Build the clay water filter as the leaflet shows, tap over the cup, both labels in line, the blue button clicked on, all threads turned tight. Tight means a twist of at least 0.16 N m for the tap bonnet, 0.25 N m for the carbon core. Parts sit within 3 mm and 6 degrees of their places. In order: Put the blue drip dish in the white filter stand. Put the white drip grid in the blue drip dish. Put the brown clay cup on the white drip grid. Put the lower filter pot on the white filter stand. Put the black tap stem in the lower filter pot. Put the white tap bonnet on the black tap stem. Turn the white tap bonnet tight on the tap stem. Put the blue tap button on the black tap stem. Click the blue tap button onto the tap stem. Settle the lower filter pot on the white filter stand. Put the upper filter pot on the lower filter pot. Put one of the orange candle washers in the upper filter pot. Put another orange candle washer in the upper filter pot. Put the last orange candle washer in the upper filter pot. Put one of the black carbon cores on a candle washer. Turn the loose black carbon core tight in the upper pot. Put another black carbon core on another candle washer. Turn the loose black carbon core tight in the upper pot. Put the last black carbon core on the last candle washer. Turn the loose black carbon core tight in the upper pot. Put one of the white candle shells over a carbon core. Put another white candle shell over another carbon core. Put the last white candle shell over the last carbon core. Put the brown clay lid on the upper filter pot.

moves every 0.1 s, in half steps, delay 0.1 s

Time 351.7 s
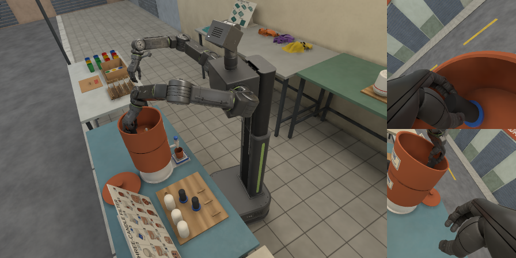C541 R394668566500600500451500413022t513522605i520557605m505556605r492534556l482533550e468639621 L397689475500600500577500564029t513481604i520440605m505439605r492464547l482464543e473621444

L503510499
hold
hold
hold
hold
L504504498500546500500t501481495i498509498e506518449
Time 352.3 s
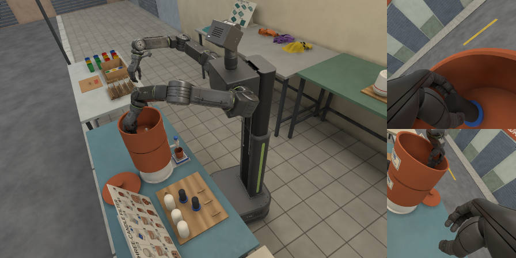C541 R394668566500600500451500413022t513522605i520557605m505556605r492534556l482533550e468639621 L397691475500600500577500564029t514481604i520440605m505439605r492464547l482464543e472622444

L504502498501592498500t501480494i498510498m500510497e515538401
L505502496501628498500
L506502494502640501500
L506502494502644501500
L505502496502644501500
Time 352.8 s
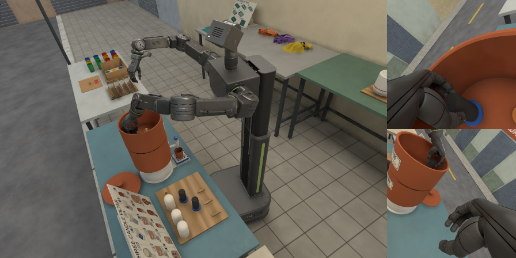C541 R394668566500600500451500413022t513522605i520557605m505556605r492534556l482533550e468639621 L398691475502600500599498489029t515480604i519439605m505439605r492464547l482464543e477630424

L503502495502644501500
L503502495503644502500
L501502494503646502500e463586541
L502504497504638500500t499485496i499509498m500508498
L504502498504602500500t499495499i500503499m500503499
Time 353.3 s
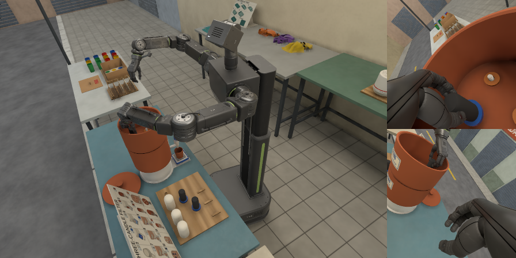C541 R394668567500600500451500413022t513522605i520557605m505556605r492534556l482533550e468639622 L397691475501600498550498414029t515480604i519439605m505439605r492464547l482464543e475646421

L504502500504552500500t499501500i500499500m500499500
L504502498502478501500t499501500e510494480
L504502498500416500500t499501500i500498500m500498500
L506498499500376500500t500502500i500497500m500497500e541432434
L506496501502362501500t500506500i500495500m500495500r500501501l500501501
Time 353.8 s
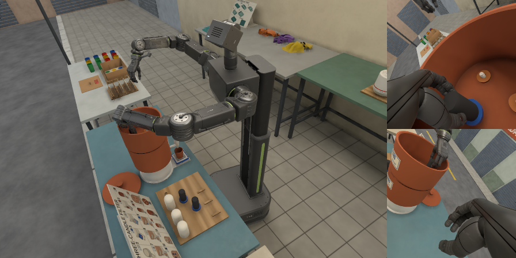C541 R394668566500600500451500413022t513522605i520557605m505556605r492534556l482533550e468639621 L397692474501600499547498411034t515483604i520436605m505437605r492464547l482464543e472648425

L507496504502362504500t499506500l500500502
L505498503502362504500i500498500m500498500r500500504l500501503
L503498502502362501500t498502500r500501504l501502505
L501498498502360501500t499498500i500502500m500502500r500501507l501502506e476454580
L499496497501356503500t499495500m500501500
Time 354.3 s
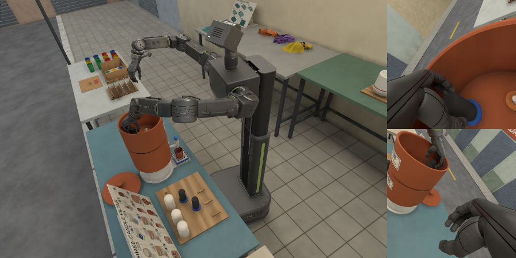C541 R394668567500600500451500413022t513522605i520557605m505556605r492534556l482533550e468639621 L398692475502600500600498491043t513489604i520432605m505433605r492465551l482466547e477628425

L499496497498360503500t500490499i500504500m500504500r500500502l500500501
L501496498498394503500t500497500i500504500r500500501l500500501
L503496502497442501500i500505500m500504500
L504498500500516500500t501501500i500505500m500504500
L506500499501578498500i500505500m500504500r500500501
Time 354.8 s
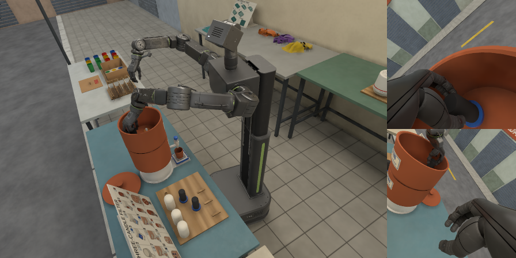C541 R394668567500600500451500413022t513522605i520557605m505556605r492534556l482533550e468639621 L397691475500600500579500561034t512484604i520438605m505437605r492466555l482467550e472626440

L507500497501620498500t500501500i500501500m500502500e528518406
L508500495500638500500t500492499i500503499m500502499r500500499l500500499
L507498500502640501500t501484497i499507498m500506498r500500497l500500498
L504498500502640501500t502479495i499512497m500509497l501500498
L504496500503640502500l501500498
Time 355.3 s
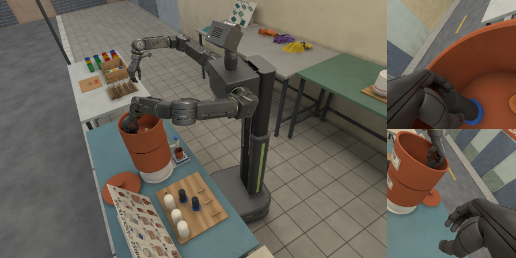C541 R394668566500600500451500413022t513522605i520557605m505556605r492534556l482533550e468639621 L398692475502600499598498481030t513481604i520438605m505439605r492466554l482467549e476630424

L503496499503642502500i499514497m500511497r500500498l501500498
L504496498503642502500t502482495r500500498e469594528
L504496498504642500500t502484496i499511498m500509498
L507498500504610500500t500493499i499504499m500503499r499500500
Lt499500500i500499500m500499500r500500501l500500501
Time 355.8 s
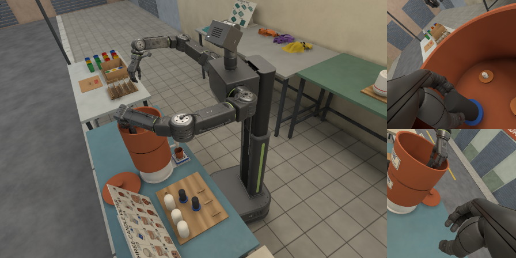C541 R394668567500600500451500413022t513522605i520557605m505556605r492534556l482533550e468639622 L397692475501600499536498407029t513481604i521439605m505440605r492466551l483467547e473648423

L507498500501490503500t499501500m500498500e506496490
L507498497499426502500t500501500i500497500m500497500
L506498499499382502500t500501500i500497500m500497500e542444429
L506498499502364501500t500504500i500495500m500496500
L503498502501360503500t500505500m500496500r500500502l500500501
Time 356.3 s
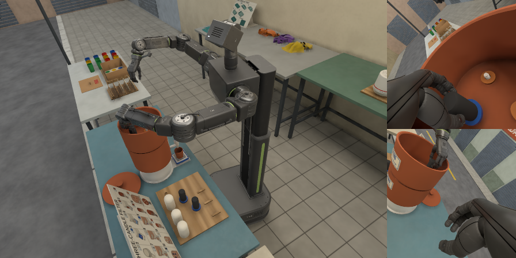C541 R395667566500600500451500413022t513522605i520557605m505556605r492534556l482533550e468639622 L398692475501600498560498420035t512483604i520436605m505436605r492466552l482467548e474647422

L503498502502362504500m500497500e510394530
L503498502501362503500t501503500i499500500m500499500l500500502
L503496499501360503500t501499500i499501500m500501500r500500502
L499496497501358503500t501496500i499502500e471470588
L499496497498358503500t500499500i500501500
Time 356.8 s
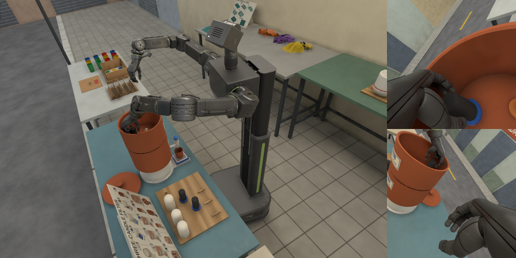C541 R394668567500600500451500413022t513522605i520557605m505556605r492534556l482533550e468639621 L398692475502600500600498508042t513487604i520433605m505433605r492466555l482467550e476628426

L501498498498386503500t500495500i500505500m500505500
L503498499497430501500i500505500
Lt500496500i500505500m500505500
L504498498500490500500t500501500i500505500m500505500
Lt501498500i500501500m500501500
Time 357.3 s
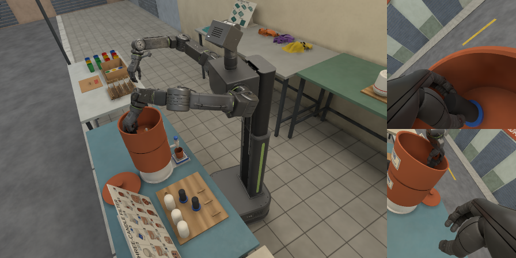C541 R394668567500600500451500413022t513522605i520557605m505556605r492534556l482533550e468639621 L397692475501600500577499563033t512483605i520438606m505438605r492466555l482467550e471627440

Lt501489498i500505499m500504499r500500499l500500499
Lt502480495i499508498m500506497r500500497l500500498
Lt502478494i499509498m500508497l501500498
L503498499500514500500t502478494i499511497m500510497l501500498
L503498499500556500500r500500498l501500498
